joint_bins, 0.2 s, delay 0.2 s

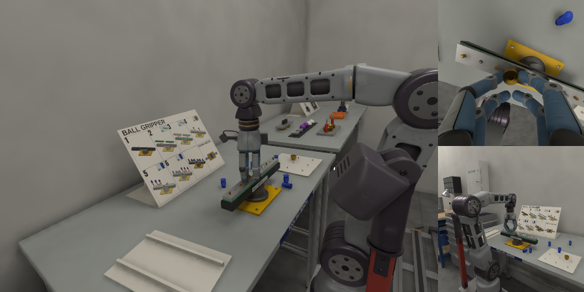R joints -6 -19 113 0 87 72, 583 29 113, 0 0 -100, 40 -92 0, 20, tips 18 -18 147, 18 18 147, -18 9 144, -18 -9 143. Torso joints 113. Base. Camera 254 590 424, 59 -75 -30, -80 -60 -8

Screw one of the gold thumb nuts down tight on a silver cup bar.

123 129 127 128 127 219 11 128 128 128 128 129 128 128 128 128 128 127 129 128 128 128 128
